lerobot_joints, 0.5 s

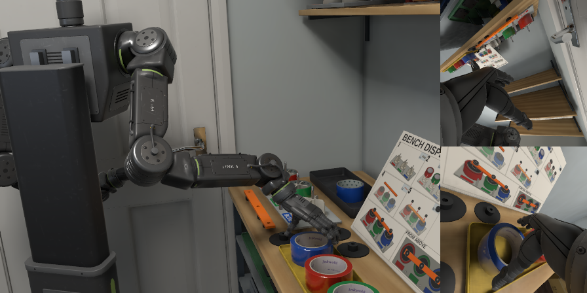R joints -46 5 54 106 -1 -60 70, 19 -602 55, -2 -8 -100, -25 -96 9, 81, tips 13 -25 95, 17 103 98, 3 104 97, -11 104 93, -25 100 75. L joints -21 10 -36 92 137 -60 57, 250 -72 204, 28 -39 88, -1 91 41, 81, tips 13 10 103, 18 -89 104, 3 -90 105, -11 -90 102, -24 -88 86. Torso joints 920. Base. Camera -1088 -735 607, 92 29 -27, 28 -96 -7
{"right_j1.pos": -45.9, "right_j2.pos": 5.5, "right_j3.pos": 53.6, "right_j4.pos": 105.5, "right_j5.pos": -0.8, "right_j6.pos": -59.7, "right_j7.pos": 69.6, "right_grip.pos": 100, "right_thumb_x.pos": 12.9, "right_thumb_y.pos": -24.7, "right_thumb_z.pos": 95.0, "right_index_x.pos": 17.3, "right_index_y.pos": 102.5, "right_index_z.pos": 97.5, "right_middle_x.pos": 3.3, "right_middle_y.pos": 103.8, "right_middle_z.pos": 96.6, "right_ring_x.pos": -10.8, "right_ring_y.pos": 104.0, "right_ring_z.pos": 93.2, "right_little_x.pos": -24.6, "right_little_y.pos": 100.4, "right_little_z.pos": 75.3, "left_j1.pos": -20.6, "left_j2.pos": 10.3, "left_j3.pos": -35.6, "left_j4.pos": 91.5, "left_j5.pos": 137.4, "left_j6.pos": -59.7, "left_j7.pos": 56.7, "left_grip.pos": 100, "left_thumb_x.pos": 12.6, "left_thumb_y.pos": 10.5, "left_thumb_z.pos": 103.3, "left_index_x.pos": 17.7, "left_index_y.pos": -89.1, "left_index_z.pos": 104.2, "left_middle_x.pos": 3.3, "left_middle_y.pos": -89.6, "left_middle_z.pos": 105.2, "left_ring_x.pos": -10.5, "left_ring_y.pos": -90.1, "left_ring_z.pos": 102.1, "left_little_x.pos": -23.6, "left_little_y.pos": -87.9, "left_little_z.pos": 85.7, "t1.pos": 919.6, "forward.pos": 0.0, "left.pos": 0.0, "turn_left.pos": 0.0}

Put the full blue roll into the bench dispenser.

{"right_j1.pos": -44.6, "right_j2.pos": 5.6, "right_j3.pos": 52.4, "right_j4.pos": 102.5, "right_j5.pos": -2.6, "right_j6.pos": -57.4, "right_j7.pos": 70.7, "right_grip.pos": 100, "right_thumb_x.pos": 12.9, "right_thumb_y.pos": -24.9, "right_thumb_z.pos": 94.8, "right_index_x.pos": 17.7, "right_index_y.pos": 90.7, "right_index_z.pos": 103.4, "right_middle_x.pos": 3.3, "right_middle_y.pos": 98.8, "right_middle_z.pos": 99.6, "right_ring_x.pos": -10.8, "right_ring_y.pos": 100.0, "right_ring_z.pos": 96.2, "right_little_x.pos": -23.6, "right_little_y.pos": 97.4, "right_little_z.pos": 78.3, "left_j1.pos": -20.6, "left_j2.pos": 10.3, "left_j3.pos": -35.6, "left_j4.pos": 91.6, "left_j5.pos": 137.4, "left_j6.pos": -59.7, "left_j7.pos": 56.8, "left_grip.pos": 100, "left_thumb_x.pos": 12.6, "left_thumb_y.pos": 10.3, "left_thumb_z.pos": 103.3, "left_index_x.pos": 17.7, "left_index_y.pos": -89.1, "left_index_z.pos": 104.2, "left_middle_x.pos": 3.3, "left_middle_y.pos": -89.6, "left_middle_z.pos": 105.2, "left_ring_x.pos": -10.5, "left_ring_y.pos": -90.1, "left_ring_z.pos": 102.1, "left_little_x.pos": -23.7, "left_little_y.pos": -87.9, "left_little_z.pos": 85.7, "t1.pos": 919.2, "forward.pos": -0.1, "left.pos": 0.1, "turn_left.pos": 0.0}
